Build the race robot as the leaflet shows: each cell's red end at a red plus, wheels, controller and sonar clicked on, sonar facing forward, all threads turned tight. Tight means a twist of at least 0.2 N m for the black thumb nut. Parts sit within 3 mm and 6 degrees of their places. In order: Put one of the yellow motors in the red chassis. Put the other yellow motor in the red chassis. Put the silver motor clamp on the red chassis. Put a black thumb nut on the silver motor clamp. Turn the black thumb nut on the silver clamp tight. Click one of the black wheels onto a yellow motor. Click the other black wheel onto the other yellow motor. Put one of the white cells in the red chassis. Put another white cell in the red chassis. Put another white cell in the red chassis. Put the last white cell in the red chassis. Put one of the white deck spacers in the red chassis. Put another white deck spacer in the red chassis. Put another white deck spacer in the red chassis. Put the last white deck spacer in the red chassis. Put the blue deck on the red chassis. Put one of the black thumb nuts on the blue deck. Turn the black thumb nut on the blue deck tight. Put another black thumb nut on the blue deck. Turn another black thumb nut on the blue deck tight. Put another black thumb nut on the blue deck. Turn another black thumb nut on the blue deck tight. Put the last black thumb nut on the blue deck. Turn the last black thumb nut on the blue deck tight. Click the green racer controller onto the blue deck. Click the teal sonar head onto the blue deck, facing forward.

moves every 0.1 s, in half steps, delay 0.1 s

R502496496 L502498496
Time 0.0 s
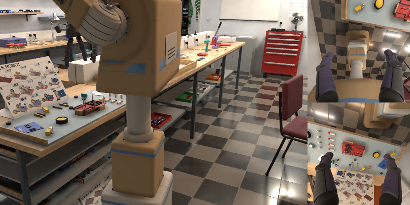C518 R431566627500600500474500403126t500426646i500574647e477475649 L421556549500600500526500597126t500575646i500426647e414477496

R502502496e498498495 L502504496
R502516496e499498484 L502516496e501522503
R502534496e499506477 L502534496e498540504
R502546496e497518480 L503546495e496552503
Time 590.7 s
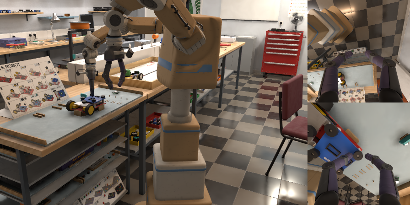C518 R409626666500600500470500596031t500476646i500523647e454528686 L464572519500600500443500418031t500524646i500477647e501490480

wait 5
Rt500501500
hold
hold
R504496497500498500500
R504496497500494500500
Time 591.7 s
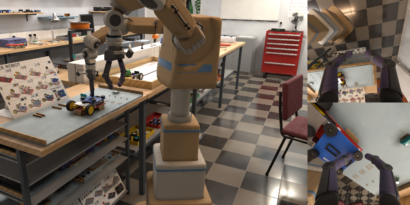C518 R409626666500600500470500596030t500477646i500523647e454528686 L464572519500600500443500418031t500524646i500477647e501490480

R504498497
Rt500499500
hold
hold
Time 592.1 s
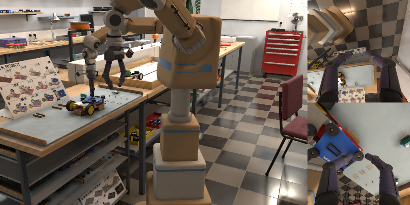C518 R409626665500600500468500595031t500476646i500523647e454528685 L464572519500600500443500418031t500524646i500477647e501490480

Rt500505500i500494500
hold
Rt500505500i500494500
Rt500505500i500494500
Rt500501500i500498499
Rt500513494i500479491
Rt500526487i500462478
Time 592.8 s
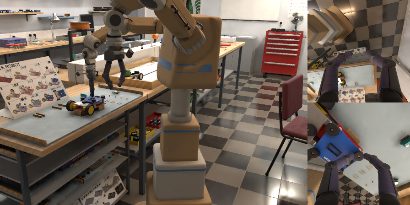C518 R409626665500600500468500595021t500481647i500519648e454528685 L464572519500600500443500418031t500524646i500477647e501490480

Rt500534479i500452466
Rt500533480
hold
R502496501500526500500
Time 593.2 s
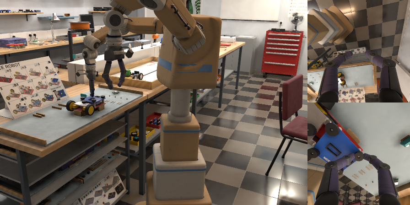C518 R409626665500600500468500595017t500484645i500517646e454528685 L464572519500600500443500418031t500524646i500477647e501490480

R502496501500570500500
R504496502500604500500
R504496502500616500500
R504496502500618500500
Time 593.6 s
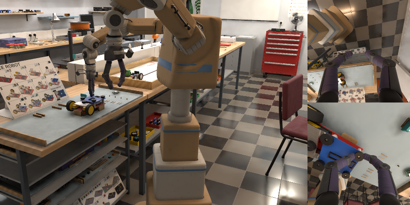C518 R409626665500600500508500600017t500484645i500517646e454531686 L464572519500600500443500418031t500524646i500477647e501490480

R504496502500618500500
R504496502500618500500
R504496502500620500500
R504496500500618500500e501508494
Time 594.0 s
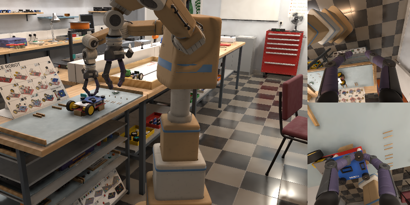C518 R409626665500600500579500561017t500484645i500517646e454535687 L464572519500600500443500418031t500524646i500477647e501490480

R504496497497618501500e499498497
R505496491497620501500
R504496484497620501500t500528484e498502490
R501496480497608501500t500521488i500466475e497500489
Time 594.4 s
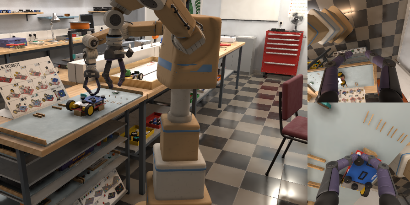C518 R410626668500600501598500481000t500495640i500504641e454536688 L464572520500600500443500418031t500524646i500477647e501490480

R498494486499590502500e498498490
R497496487499572502500t500493506i500505506e497498487
R497496487499552502500t500495505i500504505
R497496487497536501500t500497504i500503504
